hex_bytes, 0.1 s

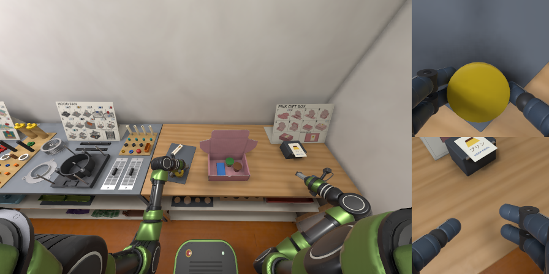R 507 646 313, 32 67 67, 88 5 -47, 40, tips 0 -29 145, 12 28 147, -12 28 146. L -168 795 415, -9 98 19, 91 0 42, 46, tips 0 32 145, 12 -32 146, -12 -32 147. Base. Head 0 48. Camera 838, 0 74 67, 100 0 0

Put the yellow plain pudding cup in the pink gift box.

800800800800800800AF2800800800800800800800800800825801750800800800C05800800800800800800800800800800800800800800
